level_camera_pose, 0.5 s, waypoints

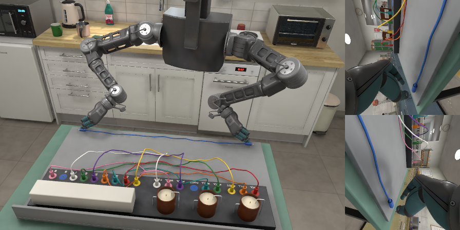R -401 844 1062, -80 60 8, -13 -3 -99, 10, tips 15 29 125, 15 64 125, 6 44 75, -10 40 66. L 377 843 992, 80 60 -8, 7 4 100, 10, tips 15 -29 125, 15 -64 125, 6 -44 75, -10 -40 66. Base. Camera 899, 2 59 81, 100 -3 0
R400711515420560508487497401010t500500500i500500500m500500500r500500500 L594711498580560492507504600010t500500500i500500500m500500500r500500500 B500500500

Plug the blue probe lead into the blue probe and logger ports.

R399716516418557507491500400010 L595716499582557492509501600010r500500499
